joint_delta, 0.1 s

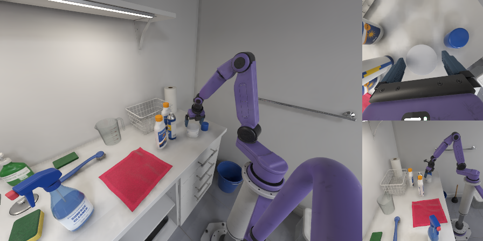R joints 31 -28 14 128 -26 23 -127, 456 -119 93, 27 -18 -94, -55 -84 0, 94. Camera 40 473 547, 57 -64 -51, -75 -67 0

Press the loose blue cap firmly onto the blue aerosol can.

R515518469505501529520486
